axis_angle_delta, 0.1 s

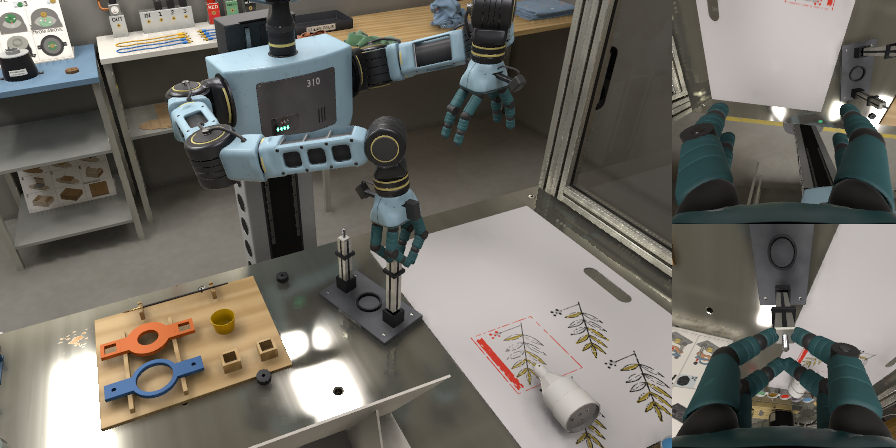R 582 -32 187, 16 6 -99, -20 98 3, 9, tips 19 -12 130, 19 14 131, -19 5 128, -19 -5 128. L 481 216 337, 0 0 -100, 0 -100 0, 112, tips 19 66 131, 19 -66 131, -19 -66 131, -19 66 131. Base. Camera 1202 -488 794, -73 38 -57, 49 87 -4

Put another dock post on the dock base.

right position: 0.0 0.0 -0.2; gripper: 0.0; thumb: 0.0 1.7 -0.8; index: 0.0 -2.7 -1.5; middle: 0.0 -1.9 -1.1; ring: 0.0 1.8 -1.0
left position: 0.0 0.0 0.0; rotation: 0.96 0.27 0.00 0.1
base: 0.0 0.0 0.0
